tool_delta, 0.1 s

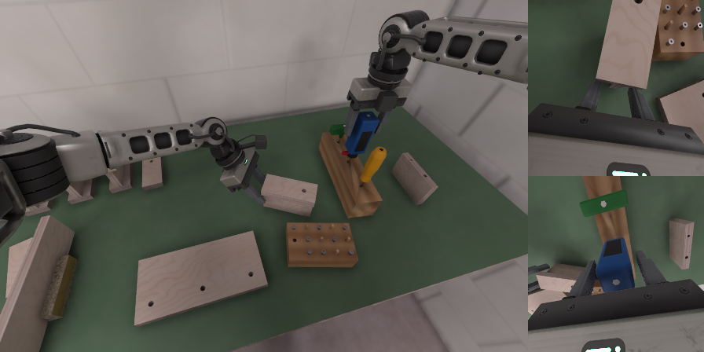R 243 350 445, -1 100 -1, 99 1 13, 64. L -3 482 351, 55 82 -15, -26 0 -96, 42. Base. Head 0 50. Camera 538, 0 77 64, 100 0 0

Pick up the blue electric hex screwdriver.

R500500526500500500500 L500501516 E501500
